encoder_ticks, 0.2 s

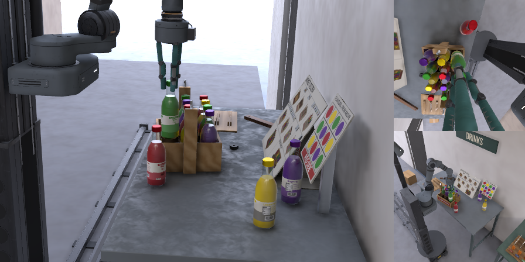R joints -43 61 8 129 -13 51 3, 418 29 269, -1 0 -100, -56 -83 0, 29. Torso joints 821. Base. Camera 660 -1590 660, -9 95 -31, 99 11 3
1557,2743,2134,3519,1896,2625,2078,29,821,0,0,2048

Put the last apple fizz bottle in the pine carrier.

1555,2745,2144,3524,1901,2608,2082,0,821,0,0,2048
